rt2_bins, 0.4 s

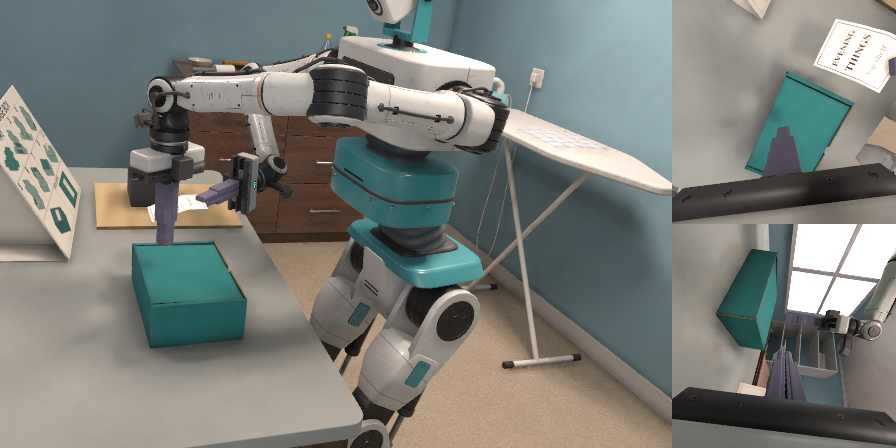R 416 -121 144, 82 57 -4, 3 2 100, 0. L 536 41 140, 0 1 -100, -88 -47 -1, 0. Base. Camera 816 1096 625, -48 -80 -37, -88 46 14

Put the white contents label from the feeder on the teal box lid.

0 141 201 119 131 125 130 253 128 128 128 128 128 128 255 128 128 128
